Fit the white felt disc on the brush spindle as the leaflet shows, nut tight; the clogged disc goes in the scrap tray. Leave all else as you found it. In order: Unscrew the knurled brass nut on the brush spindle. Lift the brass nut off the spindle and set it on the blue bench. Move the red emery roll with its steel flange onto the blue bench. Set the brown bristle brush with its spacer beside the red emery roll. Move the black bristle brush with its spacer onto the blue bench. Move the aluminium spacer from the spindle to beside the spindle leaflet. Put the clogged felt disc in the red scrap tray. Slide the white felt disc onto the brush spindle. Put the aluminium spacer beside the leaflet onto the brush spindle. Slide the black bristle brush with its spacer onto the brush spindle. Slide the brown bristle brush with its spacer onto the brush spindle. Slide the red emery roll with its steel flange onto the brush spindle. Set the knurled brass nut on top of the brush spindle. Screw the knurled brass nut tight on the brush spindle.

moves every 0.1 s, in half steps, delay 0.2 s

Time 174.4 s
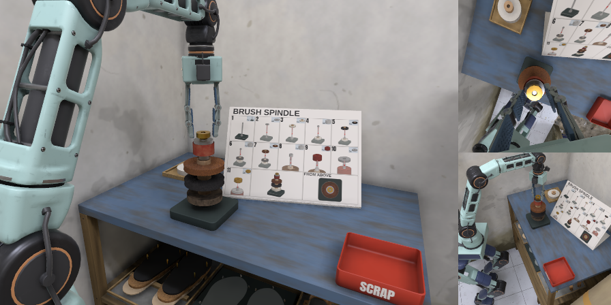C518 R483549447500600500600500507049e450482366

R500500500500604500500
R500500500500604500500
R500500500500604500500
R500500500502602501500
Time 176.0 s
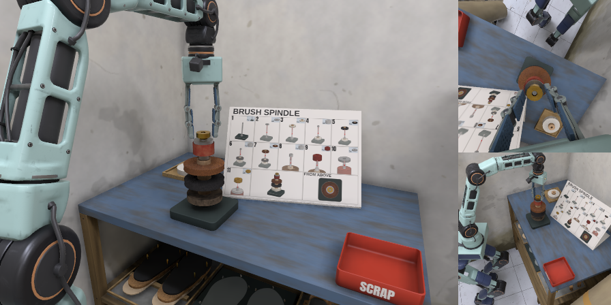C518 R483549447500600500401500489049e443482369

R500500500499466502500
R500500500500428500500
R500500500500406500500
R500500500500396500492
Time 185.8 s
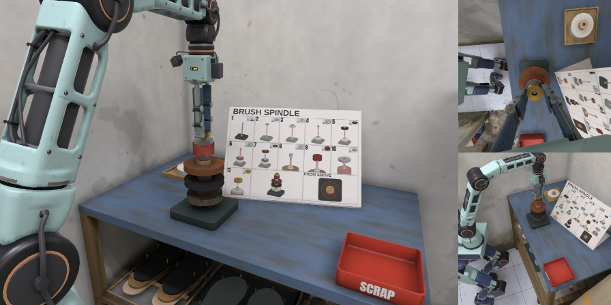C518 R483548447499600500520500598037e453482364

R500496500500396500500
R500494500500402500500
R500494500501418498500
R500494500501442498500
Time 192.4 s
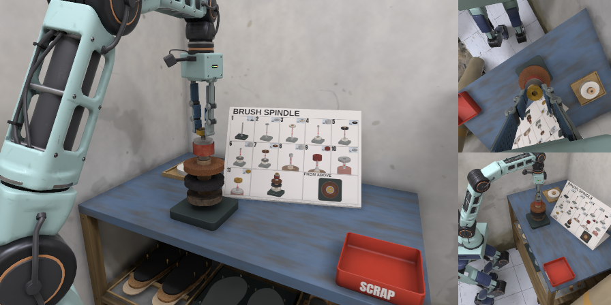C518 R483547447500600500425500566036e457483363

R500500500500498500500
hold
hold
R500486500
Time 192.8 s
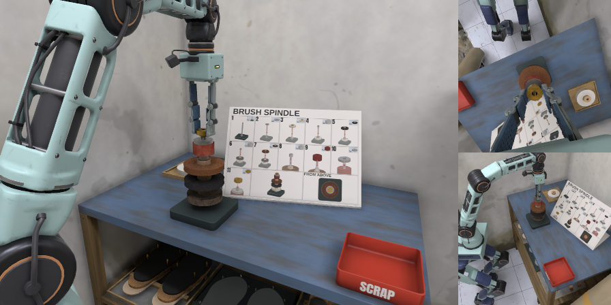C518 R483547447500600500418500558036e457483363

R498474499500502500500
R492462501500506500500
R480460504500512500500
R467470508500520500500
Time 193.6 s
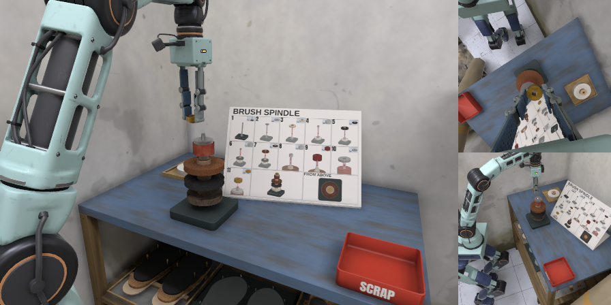C518 R475539449500600500430500572036e455483364

R456522512502536501500
R463532510502536501500
R465540510499536502500
R468546510499536502500
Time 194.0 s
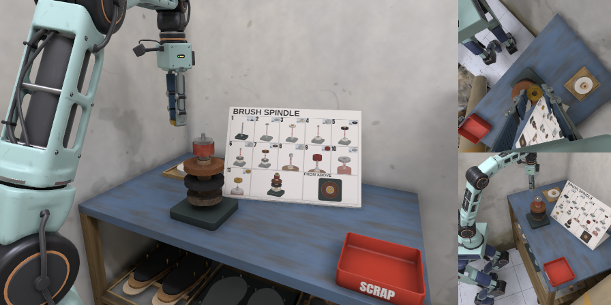C518 R464543452500600500452500588036e451482365

R472550508502536501500
R474552506502536501500
R474550506500536500500
R472552508500536500500
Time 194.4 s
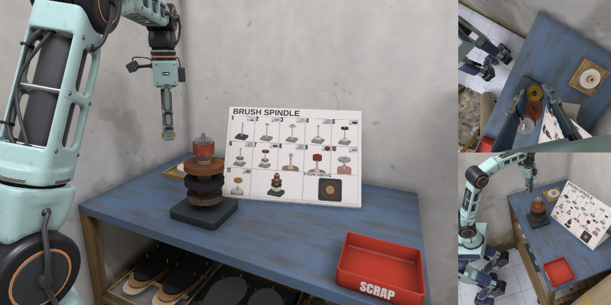C518 R458553454500600500478500598036e449482366

R472550508500534500500
R472552508500536500500
R472552508500536500500
R474550506502536501500
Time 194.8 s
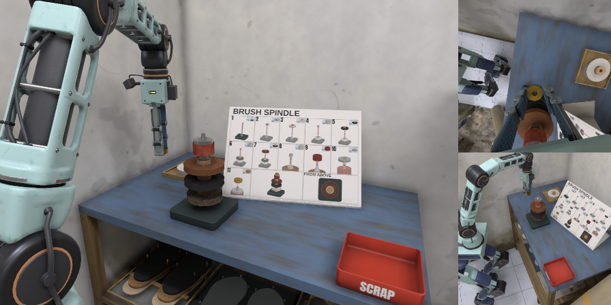C518 R452564455500600500505500600036e448483368

R474550506502536501500e486504514
R472550508500536500500
R469552508500536500500
R474550506500536500500
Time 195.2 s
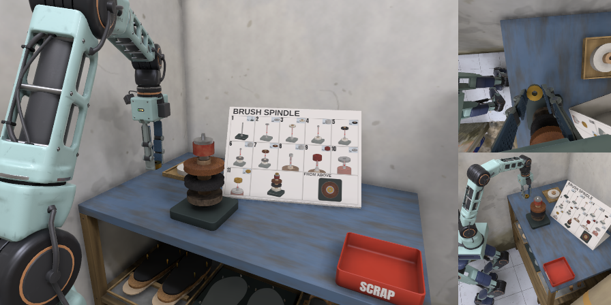C518 R446576457499600500532500595036e446484371

R474550506500536500500
R474552506500536500500
R472552508503536500500
R472550508502534501500
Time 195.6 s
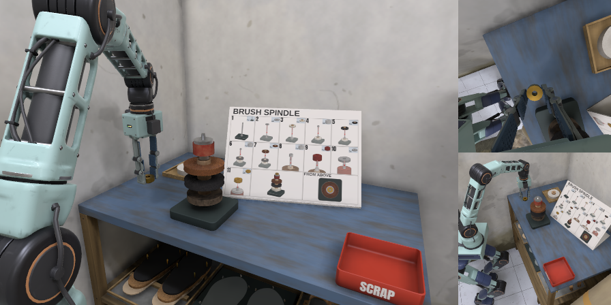C518 R440587458500600500557501582036e444486376

R474548506500534500500
R479544506500528500500
R483540504500522500500
R490530502
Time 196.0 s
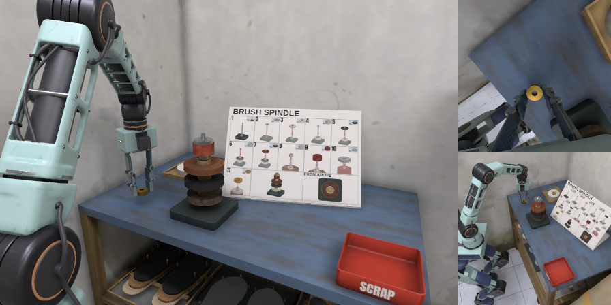C518 R434598460500600500576500565036e442489381

R496522502500504500500
R500510500
hold
hold
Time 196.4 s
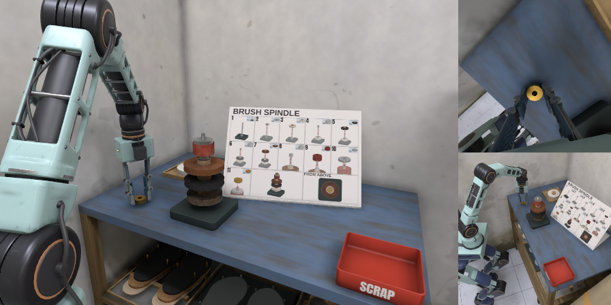C518 R432605460500600500581500559036e440491384

hold
R500500500500500500517
hold
hold
hold
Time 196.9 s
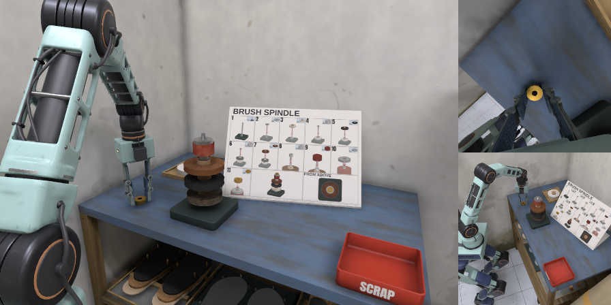C518 R432605460500600500581500559039e440491385

hold
hold
R500492500
R500480500
R506460500500506500521
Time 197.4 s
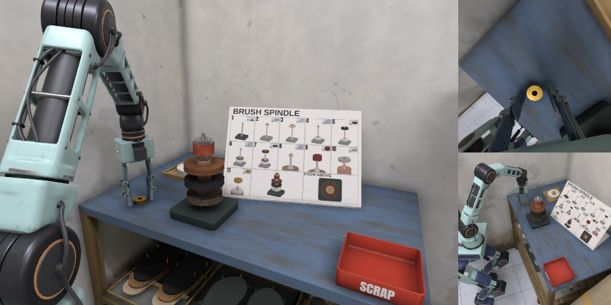C518 R432605460500600500581500559053e440491385

R514436496500514500500
R525418492500522500500
R535408490500528500500
R540404490500534500500
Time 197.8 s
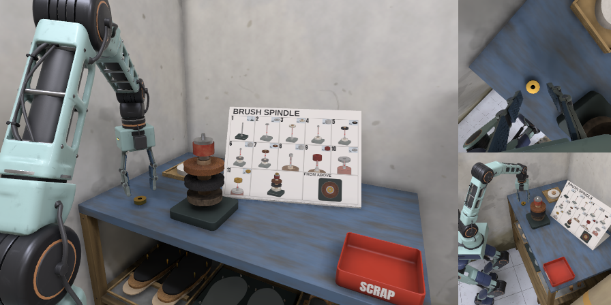C518 R434594460500600500585500553069e440488381

R539404488500536500500
R539404488499536502500
R542404488498536499500
R542404488498536499500
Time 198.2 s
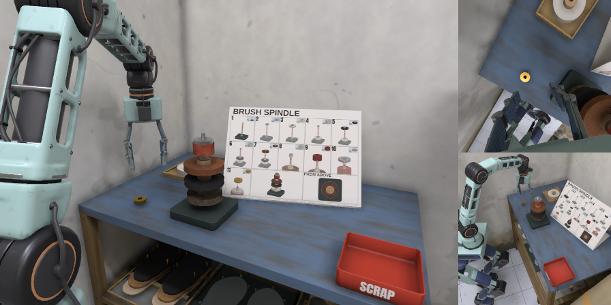C518 R442573457500600501595500530074e440484372

R542406488500536500500
R547416488499536502500
R560432485499536502500
R574454481498536499500
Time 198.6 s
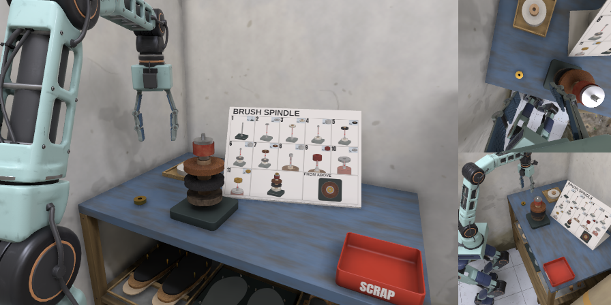C518 R451552455500600501600500503074e441482367

R588474477498536499500
R592490476500534500500
R590498477500532500500
R574500481498526499500
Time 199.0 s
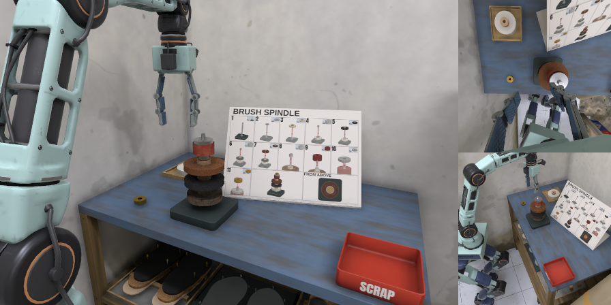C518 R468543451500600500597500476074e444482366

R550502487498518499500
R524500494500510500500
R510498498
R503500500
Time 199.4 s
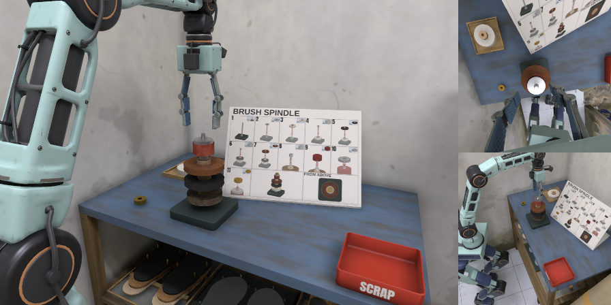C518 R482543447499600500592501460074e448482367

hold
hold
hold
R500510500
R500522500
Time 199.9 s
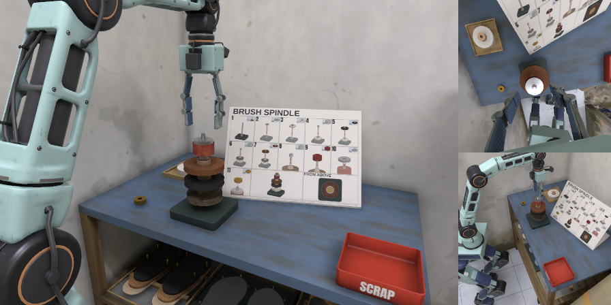C518 R483543447499600500591501459074e448482367

R500536500
R500544500
R499548502
R499548502501500498500
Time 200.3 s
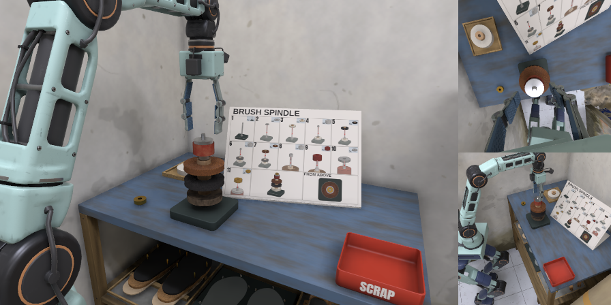C518 R483547447499600500591501459074e448482366

R500538500
R500524500
R500512500
hold
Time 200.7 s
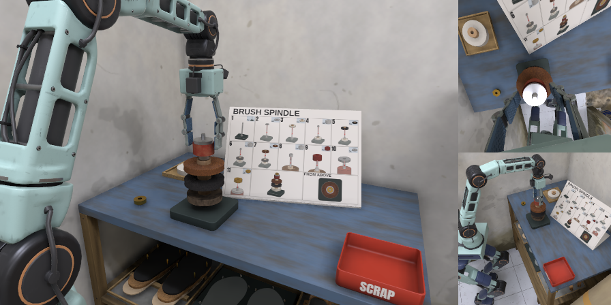C518 R482557447500600500591500459074e448482366

R500500500
R500500500500500500479
hold
hold
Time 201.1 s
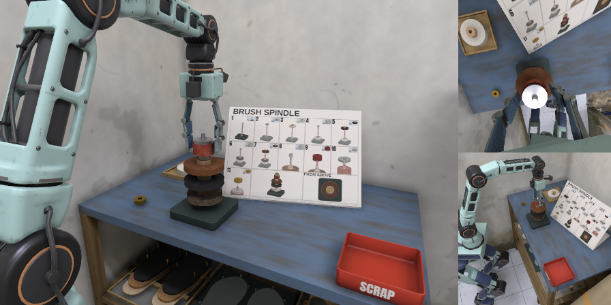C518 R482559447500600500591500459074e448482366

hold
hold
hold
R500500500500500500496
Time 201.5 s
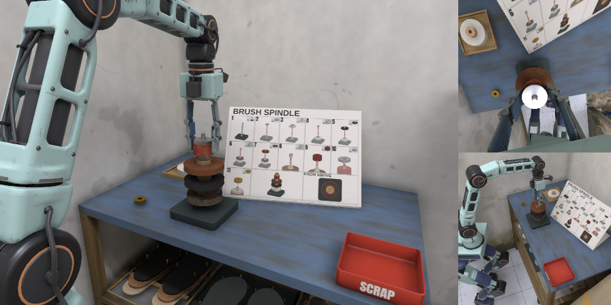C518 R482559447500600500591500459056e448482366

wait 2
R500486500
R500468500
R500440500
R500418500
R493410499500498500500
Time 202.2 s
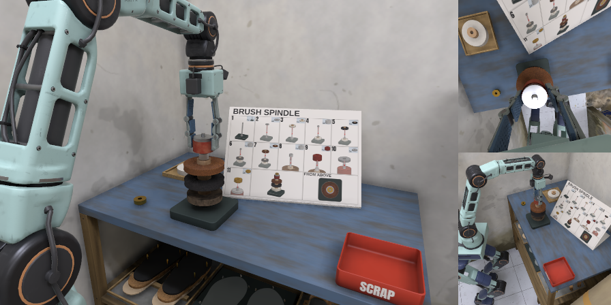C518 R482556447500600500591500459056e448482366

R484418500500494500500
R463438500500486500500
R441460502498478499500
R416480502498474499500
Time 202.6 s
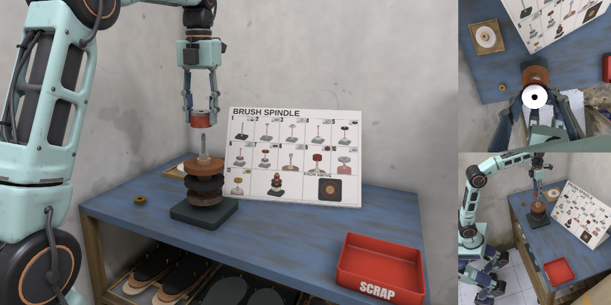C518 R481538447500600501592500461056e448482366

R404498505500470500500
R405516503499468502500
R415530504499468502500
R436548504500468503500
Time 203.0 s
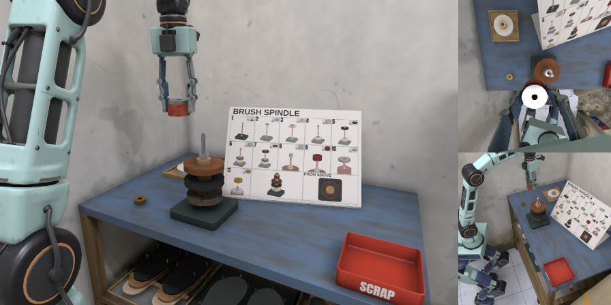C518 R464533448501600500598499480056e443480364

R460558500502472501500
R482564500500476500500
R490566502500478500500
R494566500500480500500
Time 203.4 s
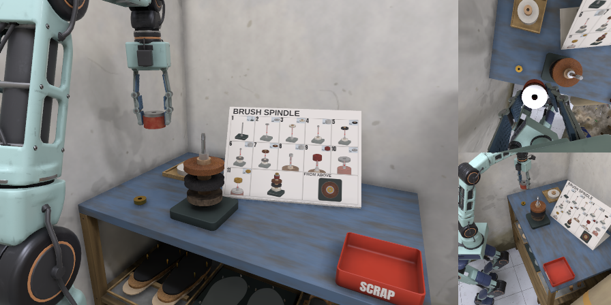C518 R450543448500600500600500503056e439479361

R496566499500480500500
R497564500500480500500
R496564502500480500500
R494566500500480500500
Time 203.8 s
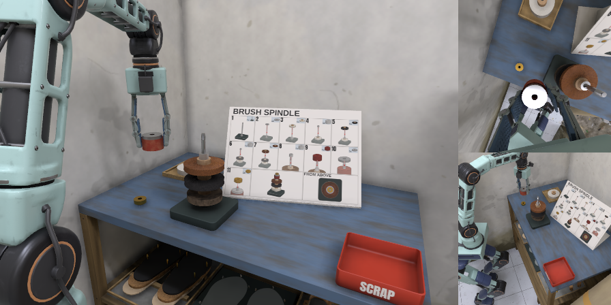C518 R448558448500600500598500519056e440479361

R494566500500480500500
R496566499502480501500
R497566500502480501500
R496566499500480500500
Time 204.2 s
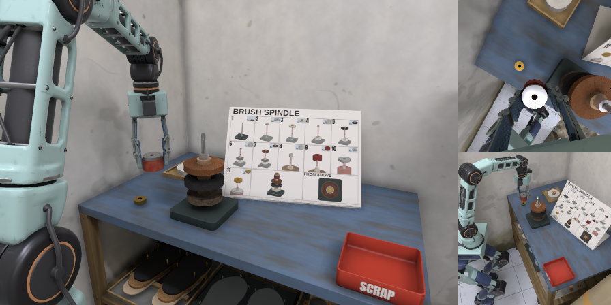C518 R447572448501600500594500534056e440480364

R494566500500480500500
R494566500500480500500
R494566500500480500500e501512527
R496560502500484500500
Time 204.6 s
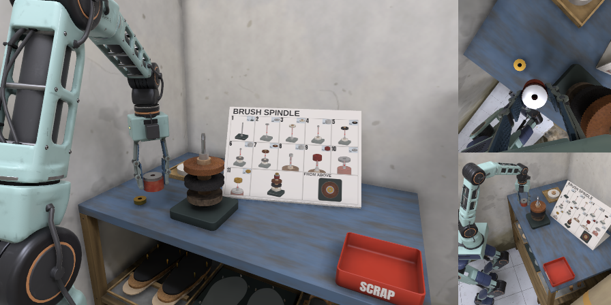C518 R446587448500600500588500547056e442482368

R497550500500488500500
R498538499
R500522500
R500508500
